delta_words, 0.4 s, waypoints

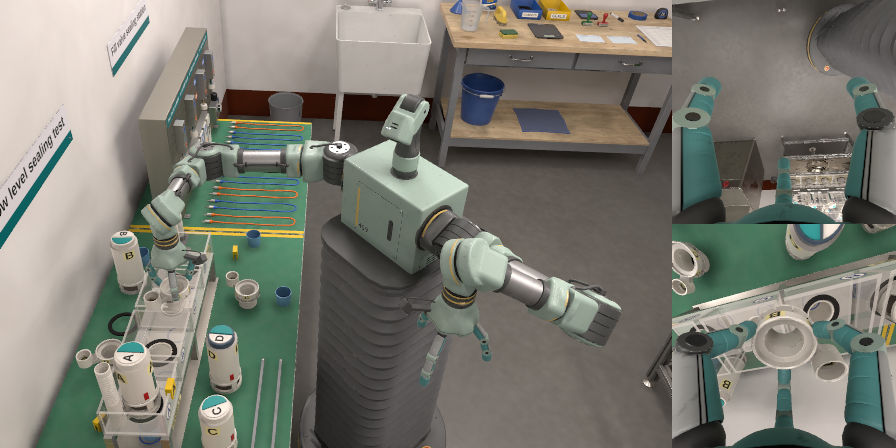R -375 1144 1134, 1 100 1, -70 1 -72, 68, tips 0 -42 144, 36 22 145, -37 22 145. L 253 922 756, 0 100 0, -43 0 90, 142, tips 0 82 147, 71 -41 147, -71 -41 147. Base. Camera 1447, 3 63 78, 100 -5 0

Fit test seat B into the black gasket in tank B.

R left 40 down 53 near 79 ccw 3 close 15t500527491i467480484m533478484 L right 1 near 1 ccw 1 B500500500
